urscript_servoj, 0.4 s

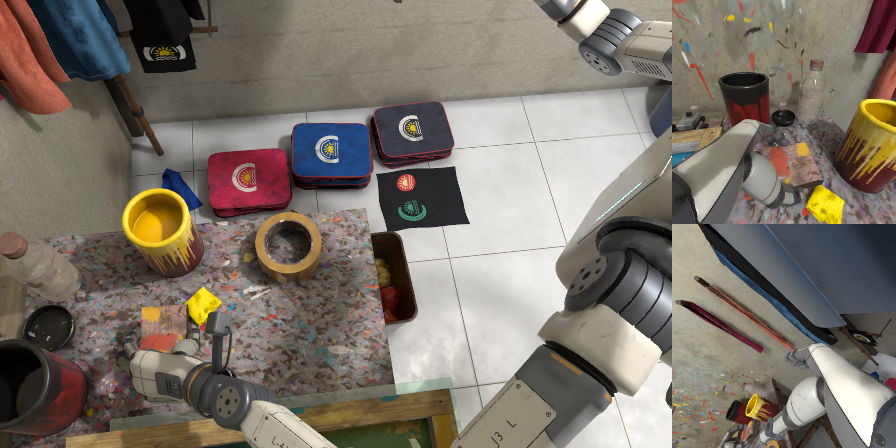R joints 34 29 -11 81 -83 57 -147, 555 -103 1048, -4 100 -9, 99 3 -12, 96, tips 15 -12 123, 21 106 124, 4 106 125, -13 107 122, -28 104 102. L joints 9 75 -40 80 6 -9 128, 486 460 823, 52 -37 -77, -66 -75 -9, 62, tips 17 -7 125, 23 -84 126, 7 -84 126, -10 -41 57, -21 -41 51. Torso joints 574. Camera 208 472 1658, 21 -35 -91, -79 -61 5
servoj([0.5878, 0.5101, -0.1875, 1.4148, -1.4421, 0.9925, -2.5594]) # right
rq_move(0) # right
set_thumb([0.015, -0.012, 0.123]) # right
set_index([0.021, 0.106, 0.124]) # right
set_middle([0.004, 0.106, 0.125]) # right
set_ring([-0.013, 0.107, 0.122]) # right
set_little([-0.028, 0.104, 0.102]) # right
servoj([0.1566, 1.3025, -0.6933, 1.3945, 0.0973, -0.1596, 2.2420]) # left
rq_move(90) # left
set_thumb([0.017, -0.007, 0.125]) # left
set_index([0.023, -0.084, 0.126]) # left
set_middle([0.007, -0.084, 0.126]) # left
set_ring([-0.010, -0.041, 0.057]) # left
set_little([-0.021, -0.041, 0.051]) # left
set_torso([0.574])

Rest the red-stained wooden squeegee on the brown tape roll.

servoj([0.5871, 0.5103, -0.1874, 1.4156, -1.4425, 0.9922, -2.5591]) # right
servoj([0.0898, 1.3309, -0.6338, 1.4554, 0.0775, -0.1863, 2.2760]) # left
rq_move(130) # left
set_thumb([0.017, -0.020, 0.124]) # left
set_index([0.023, -0.078, 0.126]) # left
set_middle([0.007, -0.078, 0.125]) # left
set_ring([-0.010, -0.044, 0.055]) # left
